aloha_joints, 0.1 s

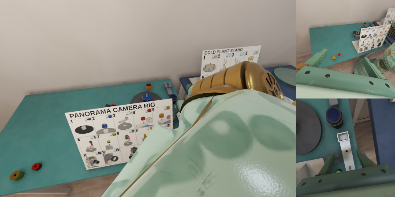R joints -49 18 39 134 60 -94 -120, 144 -478 74, 18 -20 -96, -69 -72 1, 66. L joints 69 67 -41 92 -92 99 -79, 490 311 424, 23 -72 -65, -96 -29 -2, 110. Torso joints 402. Base. Head -54 50. Camera 90 -62 634, 37 -52 -77, -81 -58 0
[1.198, 1.163, -0.714, 1.611, -1.610, 1.725, -1.377, 1.00, -0.850, 0.313, 0.678, 2.331, 1.040, -1.643, -2.093, 0.60, 0.402, 0.000, 0.000, 0.000, -0.948, 0.881]

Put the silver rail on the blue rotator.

[1.196, 1.162, -0.714, 1.610, -1.610, 1.724, -1.378, 1.00, -0.823, 0.298, 0.655, 2.291, 1.001, -1.618, -2.117, 0.60, 0.403, 0.000, 0.000, 0.000, -0.948, 0.881]
